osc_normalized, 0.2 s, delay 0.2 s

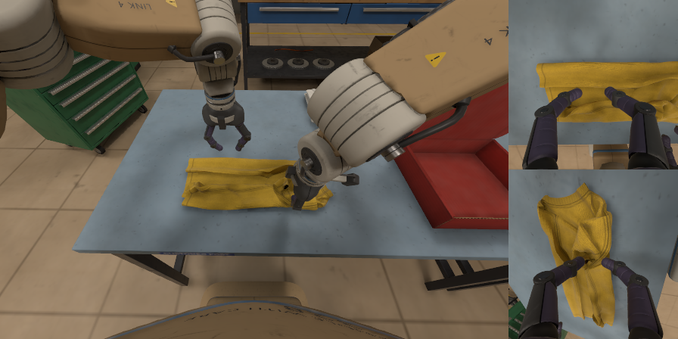R 355 -102 82, 33 0 -94, -93 18 -33, 25, tips 0 -21 146, 0 21 147. L 477 69 106, 10 1 -100, -1 -100 -1, 34, tips 0 26 146, 0 -25 147. Base. Head 0 52. Camera 105 0 484, 61 0 -79, 0 -100 0

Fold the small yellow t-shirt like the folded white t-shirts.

[0.027, 0.006, -0.025, -0.012, 0.052, 0.069, 0.60, 0.000, 0.000, 0.000, 0.000, 0.000, 0.000, 0.000, 0.000, 0.000, 0.000, 0.000, 0.000, 0.46, 0.000, 0.000, 0.000, 0.000, 0.000, 0.000, 0.000, 0.000, 0.000, 0.000, 0.000]
